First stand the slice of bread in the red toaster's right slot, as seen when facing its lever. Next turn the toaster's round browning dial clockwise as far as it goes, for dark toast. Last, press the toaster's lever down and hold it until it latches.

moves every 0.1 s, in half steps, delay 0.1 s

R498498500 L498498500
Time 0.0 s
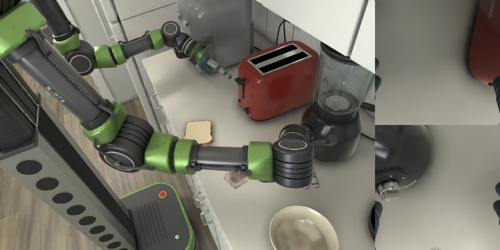C546 R552655354537589528498530405126t500425646i512574647m488574647e446607342 L502660467555584498549466420126t500575645i512426647m488426647e381612454

R485496509500498500500
R469490522498496500500
R442486543496494502500
R414482564496492506500
R394484576495492510500
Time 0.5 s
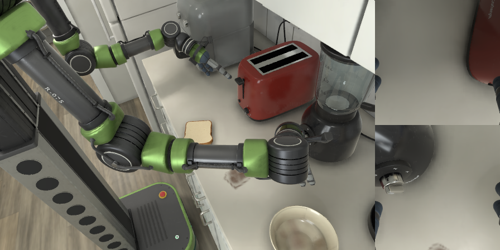C546 R548654357537589527499530405126t500425646i512574647m488574647e443608343 L502660467555584498549466420126t500575645i512426647m488426647e381612454

R381486586495494514500
R375496587495498520500
R375504589495502524500
R377514590493504528500
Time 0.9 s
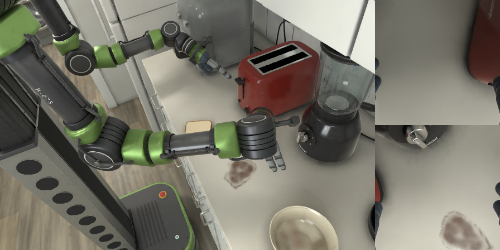C546 R531652369530592526501527404126t500425646i512574647m488574647e429612348 L502660467555584498549466420126t500575645i512426647m488426647e381612454

R379522590490506532500
R381528590488504531500
R381534590484504531500
R381534590478500529500
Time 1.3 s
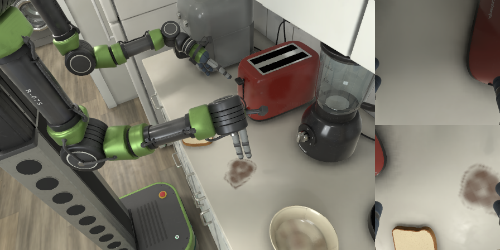C546 R512655383516597520494521402126t500425646i512574647m488574647e417612349 L502660467555584498549466420126t500575645i512426647m488426647e381612454

R379534590475498525500
R381530588475498517500
R383528582477498511500
R398522571484500505500
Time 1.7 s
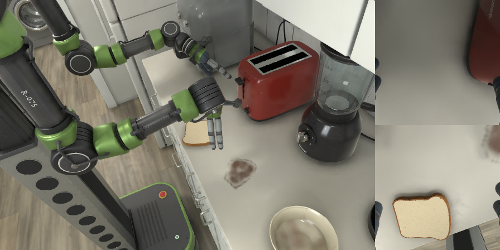C546 R494661397502600508492508401126t500425646i512574647m488574647e410612347 L502660467555584498549466420126t500575645i512426647m488426647e381612454

R419518556
R448510537496502500500
hold
R488502507
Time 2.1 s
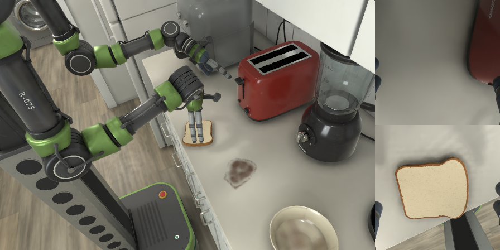C546 R480664407500600500492500400126t500425646i512574647m488574647e406612342 L502660467555584498549466420126t500575645i512426647m488426647e381612454

R496500502
hold
hold
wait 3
R496498498
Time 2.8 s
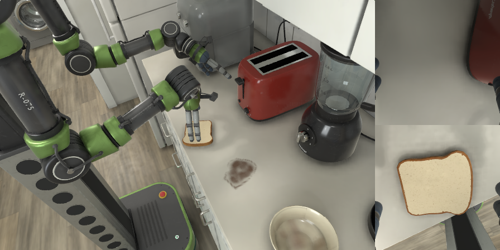C546 R479664408500600500491500400126t500425646i512574647m488574647e406612342 L502660467555584498549466420126t500575645i512426647m488426647e381612454

hold
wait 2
R498502500t500501500i500499500m500499500
R498518502t500502501
R496536502500500498500t500506502i500496501m500496501
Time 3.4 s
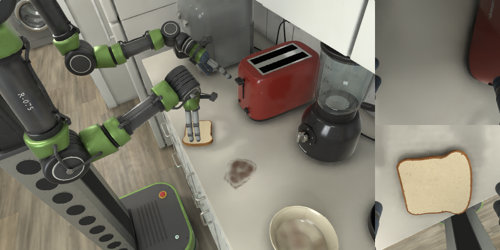C546 R478664408500600500491500400126t500425646i512574647m488574647e406611342 L502660467555584498549466420126t500575645i512426647m488426647e381612454

R496552502t500502501i500499501m500499501
R494560502t500505502i500496502m500496502
R496556500t500499498i500500499m500500499
R496550500t500501500i500498500m500498500
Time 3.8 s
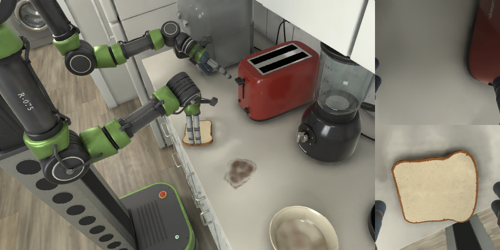C546 R478671408500600500491500400125t500429647i512571648m488571648e406611341 L502660467555584498549466420126t500575645i512426647m488426647e381612454

R498538500t500505501i500496501m500496501
R498528500t500498499i500502499m500502499
R498518500i500502499m500502499
hold
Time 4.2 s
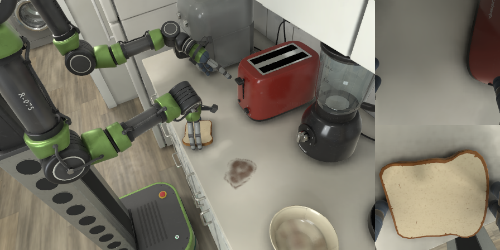C546 R478678408500600500491500400119t500432647i512568648m488568648e406612342 L502660467555584498549466420126t500575645i512426647m488426647e381612454

R498506498500498500500t500497499i500502499m500502499 L498500500
Rt500498499
hold
hold
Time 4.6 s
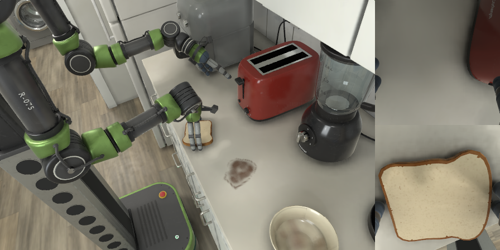C546 R478679409501600500492500400126t500428646i512571647m488571647e406612342 L502660467555584498549466420126t500575645i512426647m488426647e381612454

R498502498t500504500i500496500m500496500
R498500498t500506500i500495500m500495500
R498498498i500495500m500494500
Rt500507501i500494501m500494501
Rt500506501i500494501m500493501
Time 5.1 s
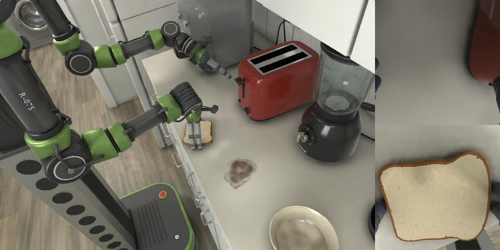C546 R478678408500600500492500400119t500432645i512568646m488568646e406612342 L502660467555584498549466420126t500575645i512426647m488426647e382612454

R498498500t500503501i500498501m500498501
Ri500498501m500498501
R498498500t500501500
Ri500498500m500498500
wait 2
R496498500
R483498509500502500500t500501500m500499500
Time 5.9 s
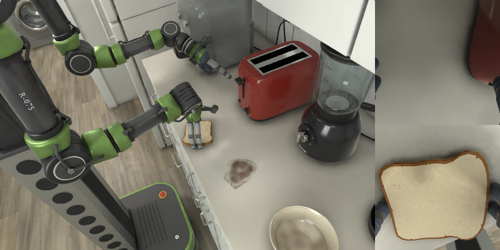C546 R478678408500600500492500400111t500436645i512564647m488564647e406612342 L502660467555584498549466420126t500575645i512426647m488426647e381612454

R467498520i500499500
R450500531500504500500
R438500539t500501500m500499500
R434500543502504500500i500499500
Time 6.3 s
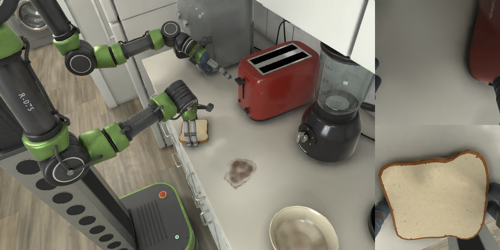C546 R473678412500600500491500400110t500437645i512564647m488563647e405611340 L502660467555584498549466420126t500575645i512426647m488426647e381612454

R432498544502504500500
R434498543502504500500t500501500m500499500
R438500539i500499500
R448500533500502500500
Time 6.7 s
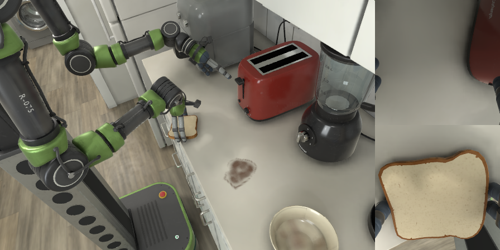C546 R463678419501600500489500401108t500437645i512563647m488563647e405611336 L502660467555584498549466420126t500575645i512426647m488426647e381612454

R461500526500502500500t500501500i500499500m500499500
R473500515
R486500507
Ri500499500
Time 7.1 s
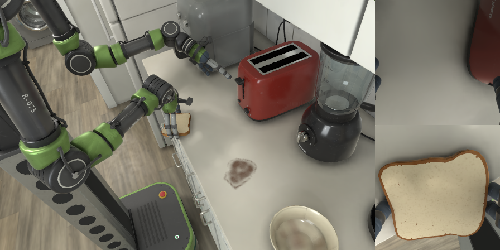C546 R457678423501600500488500401107t500438645i512562647m488562647e407611334 L502660467555584498549466420126t500575645i512426647m488426647e381612454

Rm500499500
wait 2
Rt500499500i500501500m500501500
R498498500t500495500i500504500m500504500
Rt500491500i500508500m500508500
Rt500491500i500508500m500509500
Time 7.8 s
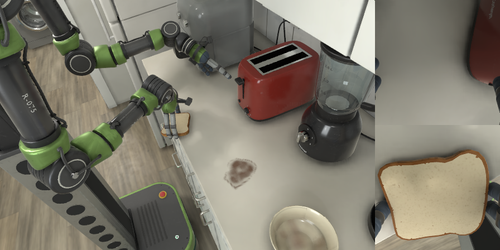C546 R457678423500600500488500401111t500435645i512564647m488564647e407611334 L502660467555584498549466420126t500575645i512426647m488426647e381612454

hold
hold
hold
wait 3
R498490498
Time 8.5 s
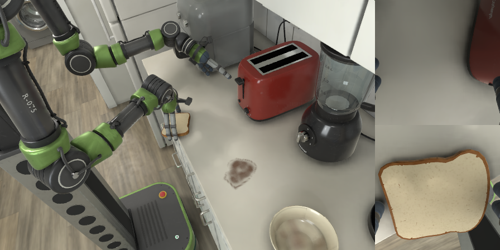C546 R457678423500600500488500401126t500428645i512571647m488572647e407611334 L502660467555584498549466420126t500575645i512426647m488426647e381612454

R498476498
R498460498
R498448500
R498446500
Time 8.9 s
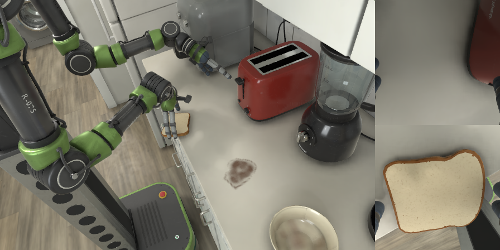C546 R457675423500600500488500401126t500428645i512571647m488572647e406611334 L502660467555584498549466420126t500575645i512426647m488426647e381612454

R498452500
R498466500
hold
hold
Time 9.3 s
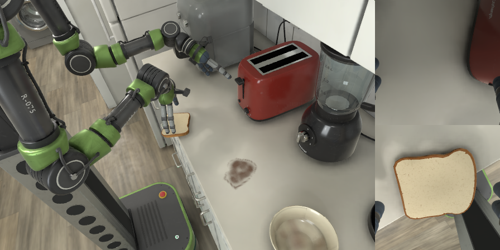C546 R457668423500600500488500401126t500428645i512571647m488572647e406611333 L502660467555584498549466420126t500575645i512426647m488426647e381612454

hold
hold
R495494490498490494500t500504500i500496500m500496500
R489490477497480488500t500512500i500488500m500488500
R482484463493464480500t500512500i500488500m500488500
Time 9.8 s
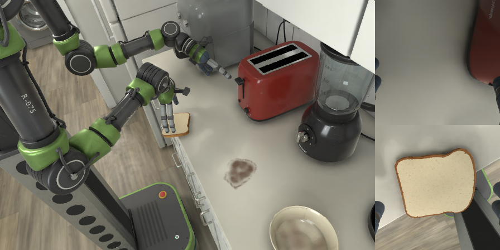C546 R457667423501600500488500401125t500428645i512570647m488571647e406610333 L502660467555584498549466420126t500575645i512426647m488426647e381612454

R476482455494452472500t500511500i500489500m500489500
R472482454494442468500t500511500i500489500m500489500
R470486454494438466500t500512500i500489500m500488500
R470490460494434466500t500511500i500489500m500488500
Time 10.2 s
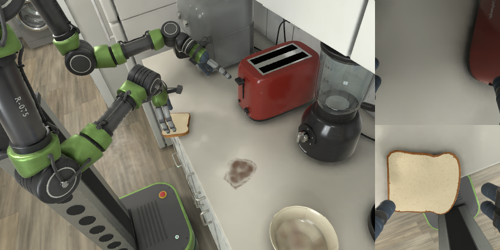C546 R454664417514599498511497401097t500443646i512556647m488557647e403609326 L502660467555584498549466420126t500575645i512426647m488426647e381612454

R472496464496434466500t500506500i500496500m500496500
R472500468498432466500t500504500i500497500m500497500
R472504468500434466500i500497500m500497500
R472506468500434466500t500504500i500495500m500495500
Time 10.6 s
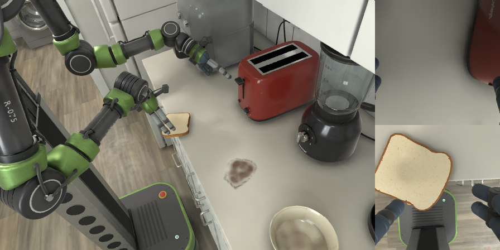C546 R450663411532595504544489411078t500453646i512547647m488547647e400605317 L502660467555584498549466420126t500575645i512426647m488426647e382612454

R472510468502434464500
R472514466502434464500t500504500
R474516465500436462500t500501500i500498500
R478516465500436460500t500504500i500497500m500497500
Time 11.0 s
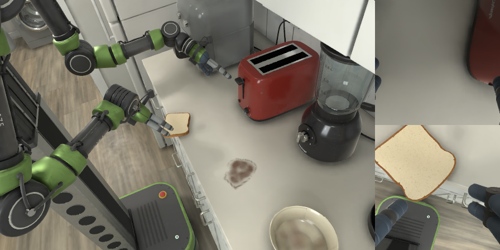C546 R446665406546587519569478431070t500456646i512543647m488543647e397600306 L502660467555584498549466420126t500575645i512426647m488426647e382612454

R482516465498438458500t500500499i500499500m500499500
R486516465498438456500t500499500
R490516467496440454500t500499500
R493518474495440452500t500499500
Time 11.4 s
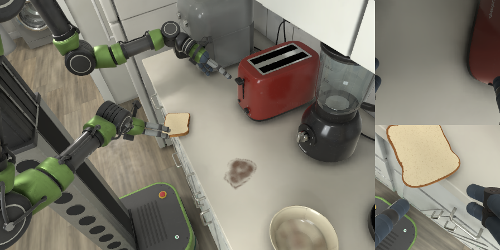C546 R444667401555576535582461457067t500458645i512541647m488541647e395594298 L502660467555584498549466420126t500575645i512426647m488426647e382612454

R495518480493442452500
R497520488493442452500
R496522496491442451500
R500524504491442451500
